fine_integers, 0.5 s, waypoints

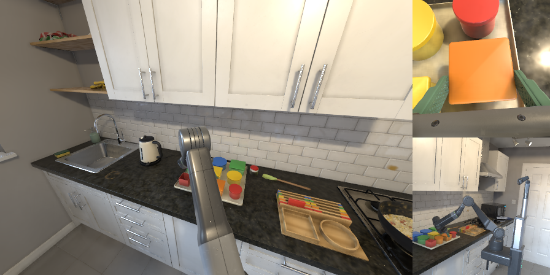R 582 161 83, -4 -62 -79, -100 6 0, 89. Base. Camera -79 27 691, 88 25 -40, 27 -96 0
58234,16094,8300,17741,-18895,6151,8925,0,0,0

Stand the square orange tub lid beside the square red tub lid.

58183,15141,11187,17792,-19430,5215,8242,-22,-65,1
